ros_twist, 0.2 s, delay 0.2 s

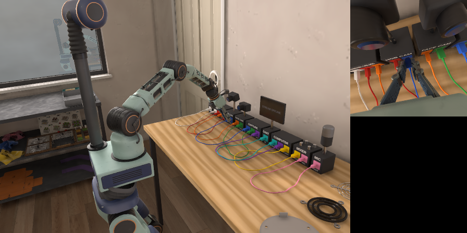R 746 299 54, 50 -1 -87, -1 -100 1, 18. Base. Camera -169 -969 685, 37 85 -36, 91 -42 -6

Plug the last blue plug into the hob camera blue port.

twist: {linear: {x: 0.031, y: 0.002, z: 0.000}, angular: {x: 0.00, y: 0.00, z: 0.00}}
gripper: {position: 0.000}
cmd_vel: {linear: {x: 0.000, y: 0.000}, angular: {z: 0.00}}
